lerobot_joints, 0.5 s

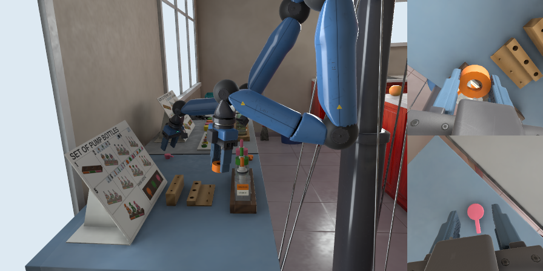R joints 12 23 62 -12 -60 27, 647 -378 66, 38 -27 -88, -58 -82 0, 52. L joints -10 -14 130 0 -109 45, 355 166 169, 12 -2 -99, 57 -81 8, 46. Torso joints 831. Base. Camera 292 1052 499, 12 -96 -26, -99 -11 -5
{"right_j1.pos": 12.0, "right_j2.pos": 23.4, "right_j3.pos": 62.0, "right_j4.pos": -12.4, "right_j5.pos": -59.9, "right_j6.pos": 27.2, "right_grip.pos": 55, "left_j1.pos": -10.1, "left_j2.pos": -13.5, "left_j3.pos": 129.8, "left_j4.pos": 0.0, "left_j5.pos": -109.4, "left_j6.pos": 45.5, "left_grip.pos": 49, "t1.pos": 830.7, "forward.pos": 0.0, "left.pos": 0.0, "turn_left.pos": 0.0}

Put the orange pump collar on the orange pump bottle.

{"right_j1.pos": 12.0, "right_j2.pos": 23.6, "right_j3.pos": 61.5, "right_j4.pos": -12.3, "right_j5.pos": -59.7, "right_j6.pos": 27.2, "right_grip.pos": 55, "left_j1.pos": -26.8, "left_j2.pos": -23.7, "left_j3.pos": 141.4, "left_j4.pos": -0.2, "left_j5.pos": -105.6, "left_j6.pos": 71.1, "left_grip.pos": 33, "t1.pos": 830.7, "forward.pos": -0.1, "left.pos": 0.0, "turn_left.pos": 0.0}
